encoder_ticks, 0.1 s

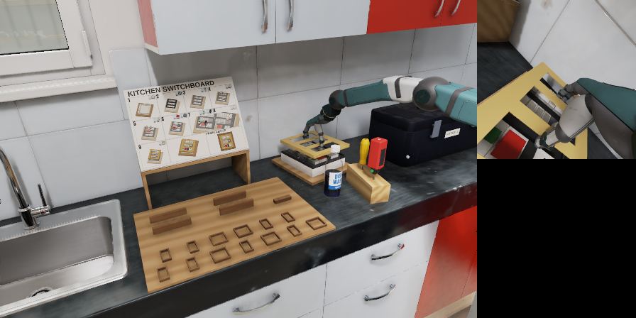R joints 84 72 37 34 1, 164 -787 119, 1 1 -100, 10 -99 -1, 85, tips 15 -3 124, 21 96 125, 4 97 125. Torso joints 698. Base. Camera 967 268 652, -35 -84 -42, -91 41 -6
2999,2868,2472,2435,2057,85,15,-3,124,21,96,125,4,97,125,698,0,0,2048

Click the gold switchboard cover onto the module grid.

2994,2889,2468,2417,2061,69,15,7,125,20,88,126,4,95,125,698,0,0,2048
